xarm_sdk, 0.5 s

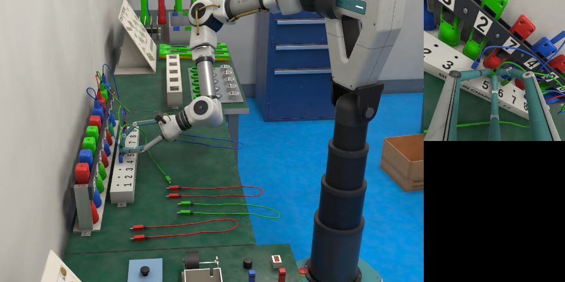R 601 -368 61, 80 -40 -45, -40 -91 10, 6, tips 0 -15 199, 8 3 197, -3 3 197. Base. Camera 1041 1111 863, -41 -79 -45, -89 46 0
arm.set_servo_cartesian([600.6, -368.0, 60.8, 167.2, -62.7, -12.0])
arm.set_gripper_position(27)
arm.move_thumb(0.0, -14.8, 198.5)
arm.move_index(7.5, 3.0, 196.5)
arm.move_middle(-3.4, 3.2, 197.5)
base.move(0.0, 0.0, 0.0)

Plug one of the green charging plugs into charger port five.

arm.set_servo_cartesian([596.3, -367.1, 54.7, 167.1, -61.4, -11.7])
arm.set_gripper_position(212)
arm.move_thumb(0.0, 18.2, 184.9)
arm.move_index(-25.5, -14.3, 178.1)
arm.move_middle(27.1, -15.0, 177.5)
base.move(0.0, 0.1, 0.0)
